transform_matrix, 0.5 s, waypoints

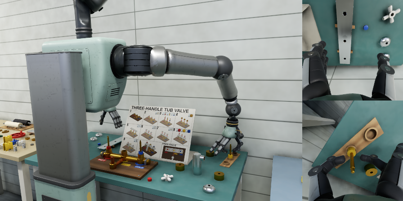R 558 -489 42, -3 4 -100, -70 71 5, 34, tips 0 -26 129, 23 103 129, 0 25 130, -23 102 129. L 537 267 135, 1 0 -100, 8 100 0, 126, tips 0 76 145, 23 -73 146, 0 -74 147, -23 -75 147. Base. Camera -732 -697 545, 88 45 -17, 45 -89 -4
right matrix: -0.710 -0.704 -0.029 0.558 -0.704 0.709 0.045 -0.489 -0.011 0.052 -0.999 0.042; gripper: 0.034; thumb: 0.000 -0.026 0.129; index: 0.023 0.103 0.129; middle: 0.000 0.025 0.130; ring: -0.023 0.102 0.129
left matrix: -0.996 0.083 0.011 0.537 0.084 0.997 0.002 0.267 -0.010 0.003 -1.000 0.135; gripper: 0.126; thumb: 0.000 0.076 0.145; index: 0.023 -0.073 0.146; middle: 0.000 -0.074 0.147; ring: -0.023 -0.075 0.147
base: 0.000 0.000 0.000

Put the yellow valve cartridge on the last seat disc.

right matrix: -0.710 -0.704 -0.026 0.558 -0.704 0.709 0.043 -0.488 -0.012 0.049 -0.999 0.022; gripper: 0.020; thumb: 0.000 -0.020 0.129; middle: 0.000 0.017 0.130
left matrix: -0.996 0.083 0.010 0.537 0.083 0.997 0.002 0.268 -0.010 0.002 -1.000 0.135; thumb: 0.000 0.075 0.145; index: 0.023 -0.074 0.146; ring: -0.023 -0.074 0.147
